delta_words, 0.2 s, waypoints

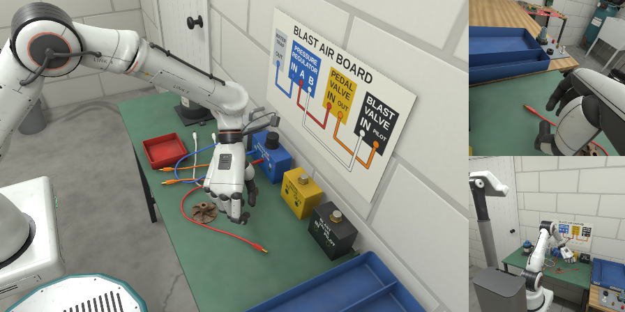R 49 711 563, 33 94 -8, -35 4 -94, 11, tips 24 44 155, 25 89 156, 9 62 105, -14 57 93, -30 55 84. Base. Camera 796, 1 67 74, 100 -1 0

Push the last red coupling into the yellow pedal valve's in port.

R right 2 down 33 near 21 tipnear 1 cw 4 tipleft 2 close 1t501500500i500499501m500500499r500500499l500500500 B500500500
